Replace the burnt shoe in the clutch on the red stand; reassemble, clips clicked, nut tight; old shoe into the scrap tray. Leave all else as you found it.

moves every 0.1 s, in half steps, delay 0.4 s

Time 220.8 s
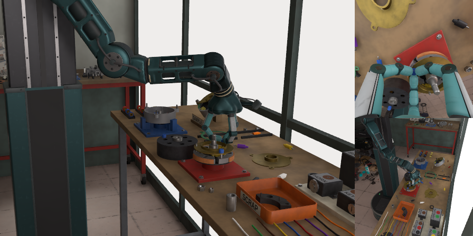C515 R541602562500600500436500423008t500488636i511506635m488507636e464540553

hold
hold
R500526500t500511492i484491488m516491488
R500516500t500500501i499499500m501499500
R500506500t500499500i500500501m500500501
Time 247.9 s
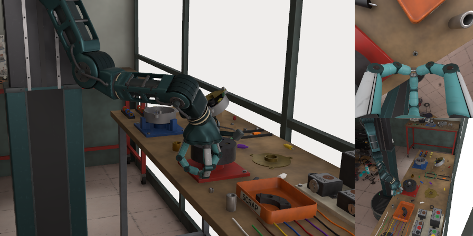C515 R522604516500600499425500434014t500484636i513507636m487508635e450545537

R530486604500472502500
R530498610500470500500
R530500608500472500500
R526506592502476500500
R520518566502482500500
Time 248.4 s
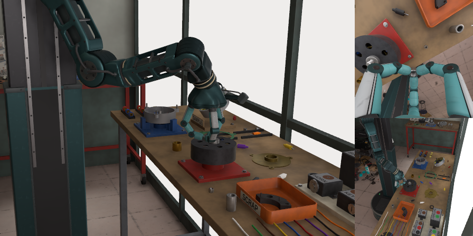C515 R526589531500600500435500424014t500484636i513507636m487508635e454544541

R510522538502490500500
hold
hold
R500498498500500498500
hold
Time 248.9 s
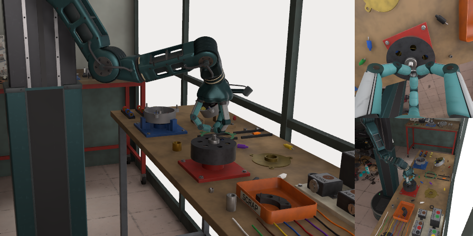C515 R532592552499600500450499413014t500484636i513507636m487508635e459543548

R500500500
R500502500
R500506502
R500508502
R500512500
R500514500
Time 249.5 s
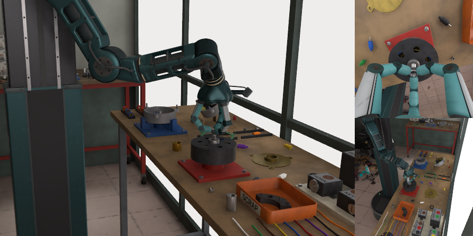C515 R533592552500600500451500413014t500484636i513507636m487508635e459543548

R498516500
R498518500
hold
hold
hold
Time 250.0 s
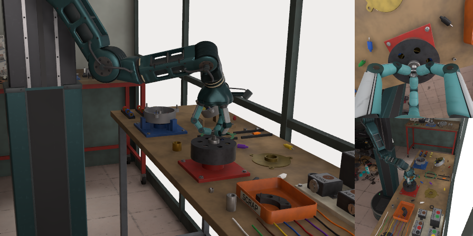C515 R533593552501600500450500413014t500484635i513508635m487508635e459543548

R500512500
R500508500
R500502500
R502500500
R502498500
hold
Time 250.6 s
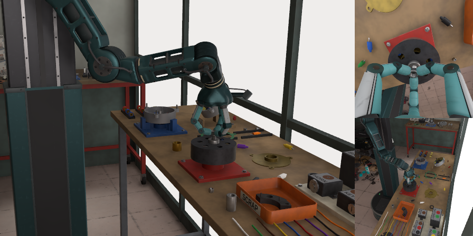C515 R533594552501600500450500413014t500484635i513508635m487508635e459543548

hold
hold
R500502500
R500504500
R500508500
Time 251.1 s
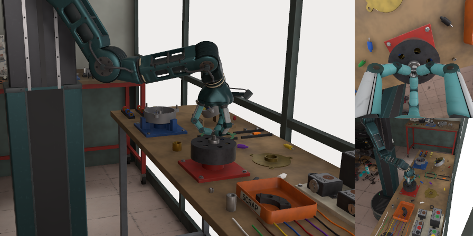C515 R533593552500600500451500413014t500484635i513508635m487508635e459543548

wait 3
R500504498
hold
R498502500
R498500500
R498500502t500507496i489494492m512493491
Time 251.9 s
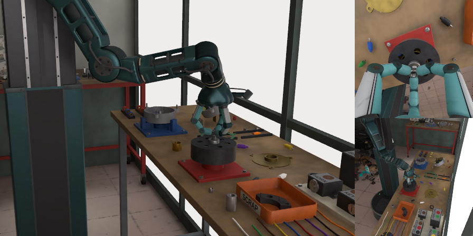C515 R533593552501600500451500413014t500484635i513508635m487508635e459543548

R500504502
hold
R500506500
hold
R502504502
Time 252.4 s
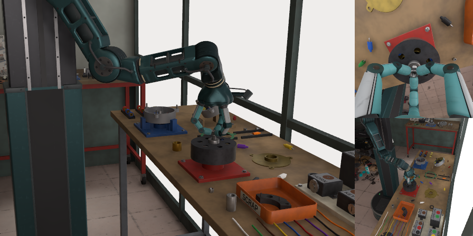C515 R533593553500600500450500413014t500484635i513508635m487508635e459543548

R504502502
R502502500
R502500496
R502500496
R502502496
R500504498
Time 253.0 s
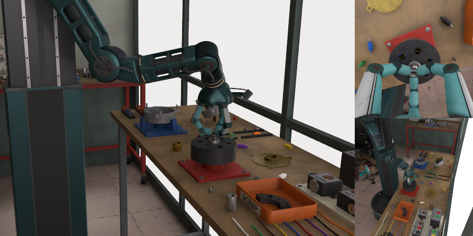C515 R533593553500600500450500413014t500484635i513508635m487508635e460543548

hold
R500506500
R498506500
hold
hold
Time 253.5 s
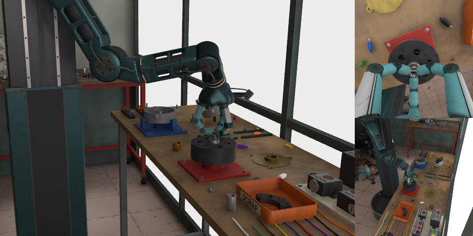C515 R533593552501600500451500413014t500484635i513508635m487508635e460542548

R496504498
R494504498
R494502498
R494500498
R496502500
R498498502
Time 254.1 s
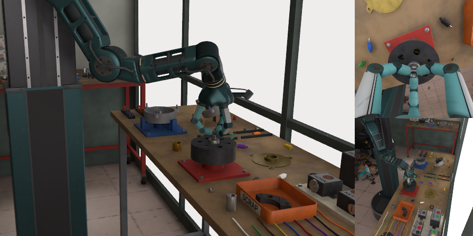C515 R533593552501600500451500413014t500484635i513508635m487508635e459543548

hold
R500500500
R500504500
R500506500
R500508500
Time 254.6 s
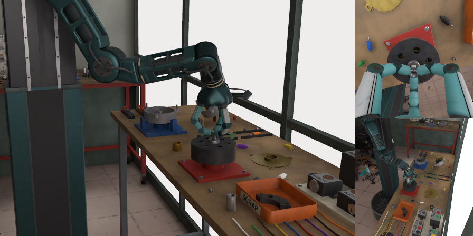C515 R532593552500600500450500413014t500484635i513508635m487508635e459543548

R500508500i489494493m512493490
R500506500
R500506500
R500506500
R498508500
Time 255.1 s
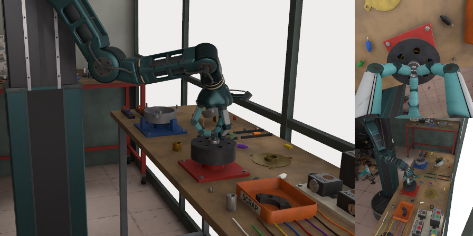C515 R533595552500600500451500413014t500484635i513508635m487508635e459543548

R498508500
R498510500
hold
hold
R500508500
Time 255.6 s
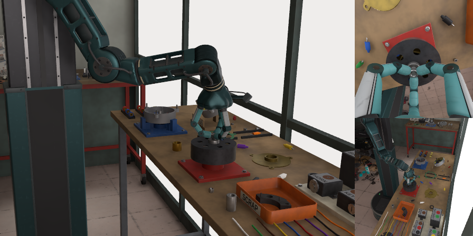C515 R533596552501600500451500413014t500484635i513508635m487507635e459543548

hold
hold
R500506500
hold
R502500500
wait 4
R502502500500506500500
R502502500500532500500
R502502500500560500500
R502502500500576500500
R502502500500582500500
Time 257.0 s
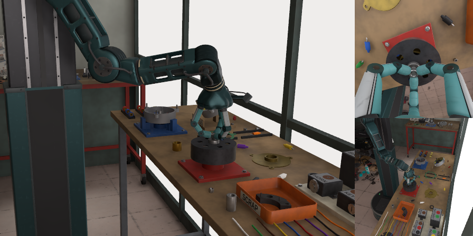C515 R533596552500600500450500413014t500484635i513508635m487508635e459543548

R502502500500582500500
R502502500500576498500
R502500500500550498500
hold
hold
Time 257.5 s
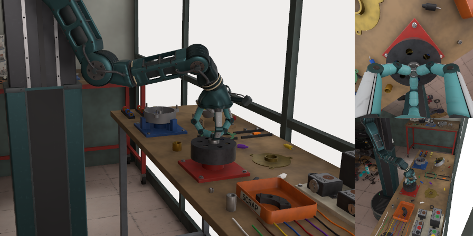C515 R533596552500600500412500453014t500484635i513508635m487508635e452547552

hold
Rt500503498i494497496m507496495
Rt500501500i499500500m501500500
Rt500499500i501500500m499500500
Rt500498500i502501500m499501500
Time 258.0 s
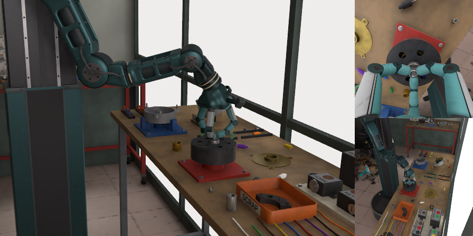C515 R533595552501600500402501480016t500484636i514508636m486508636e450548553

Rt500497500i502501500m498501500
Rt500497500i502501500m498501500
Rt500492500i508504500m492505500
Rt500489501i510506500m489507500
Ri509505501
Rm495503501
Rt500498500
hold
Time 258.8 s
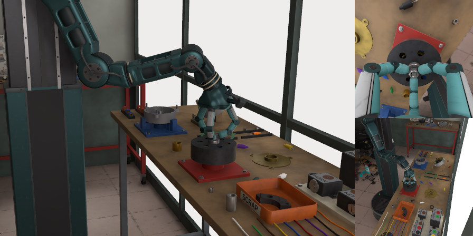C515 R533596552501600500402501480031t500475636i520512636m479512636e450548553

R494500486i501501500
R486498462
R498498460500498500500
R530498482500494500500
R550500518500492500500
R542500548500490502500
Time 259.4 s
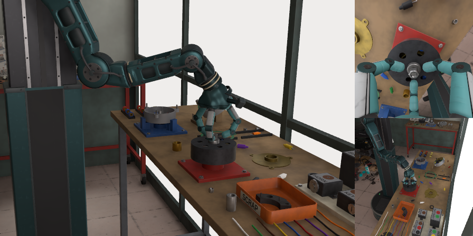C515 R532596550501600500402501480043t500470636i526515637m474515637e449548552

R520498562500490498500
R486500558498490500500m505497498
R452502536500490500500m501499499
R436498506500490500500
R430502480502492502500i495497498
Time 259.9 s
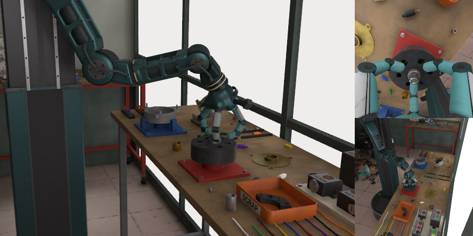C515 R538595552500600500403500474045t500470636i526515637m472516637e456545553

R458498454500492500500i494496497
R496500442500490500500i498499499
R534504444500490500500
R560504450498492500500
R562504484500492502500t500506498
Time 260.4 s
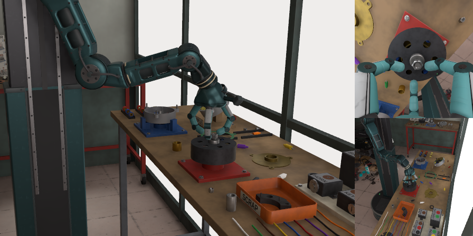C515 R527595555501600500406500465044t500470636i527516637m474515636e445549553

R550498522500492500500t500502499
R526496558500490498500
R506496572500490496500t500499500
R476502560498492500500m506496498
R450504528500492502500m502499500
